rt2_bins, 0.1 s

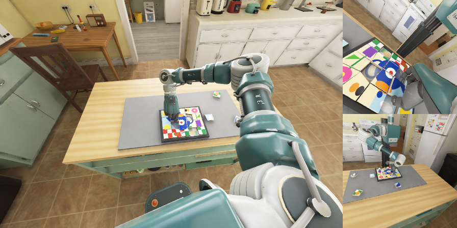R 463 -164 45, 0 1 -100, -98 20 0, 25, tips 15 20 125, 15 74 125, 6 45 63, -10 42 56, -22 41 51. Base. Camera 123 -28 580, 55 -19 -81, -33 -94 0

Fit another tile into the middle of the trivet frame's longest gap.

0 128 128 126 128 128 128 229 128 128 128 128 128 128 128 128 128 128 128 128 128 128 128 128 128 128
